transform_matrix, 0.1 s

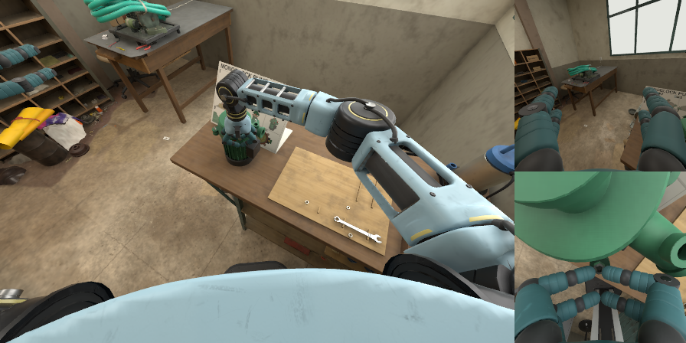R 548 25 197, 4 0 -100, -2 -100 0, 6, tips 19 -13 108, 19 10 108, -19 8 108, -19 -8 109. L 477 426 527, 100 4 -7, 3 -99 -14, 112, tips 19 66 131, 19 -66 131, -19 -66 131, -19 66 131. Base. Camera 123 -3 674, 53 -4 -84, -8 -100 0
right matrix: 0.999 -0.020 0.037 0.548 -0.020 -1.000 0.001 0.025 0.037 -0.002 -0.999 0.197; gripper: 0.006; thumb: 0.019 -0.013 0.108; index: 0.019 0.010 0.108; middle: -0.019 0.008 0.108; ring: -0.019 -0.008 0.109
left matrix: 0.077 0.031 0.997 0.477 -0.136 -0.990 0.041 0.426 0.988 -0.139 -0.072 0.527; gripper: 0.112; thumb: 0.019 0.066 0.131; index: 0.019 -0.066 0.131; middle: -0.019 -0.066 0.131; ring: -0.019 0.066 0.131
base: 0.000 0.000 0.000

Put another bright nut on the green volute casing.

right matrix: 0.948 0.288 0.132 0.551 0.299 -0.951 -0.072 0.019 0.105 0.108 -0.989 0.196; gripper: 0.007; thumb: 0.019 -0.013 0.109; ring: -0.019 -0.007 0.108
